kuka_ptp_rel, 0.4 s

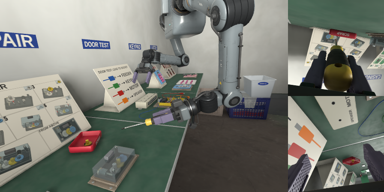R joints -24 4 -33 128 -18 -70 -7, 291 50 160, 35 51 -79, -82 58 0, 94. L joints -9 69 -90 87 83 1 71, 246 477 75, 96 -6 -26, 6 100 0, 36. Torso joints 513. Base. Camera 309 1042 320, -3 -97 -25, -100 5 -7

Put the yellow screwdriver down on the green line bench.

R: PTP_REL {A1 0.09, A2 0.01, A3 -0.15, A4 0.03, A5 0.12, A6 -0.09, A7 0.03}
L: PTP_REL {A1 -8.48, A2 -15.80, A3 16.75, A4 -20.13, A5 0.61, A6 11.37, A7 5.43}
L: GRIP(0.0)
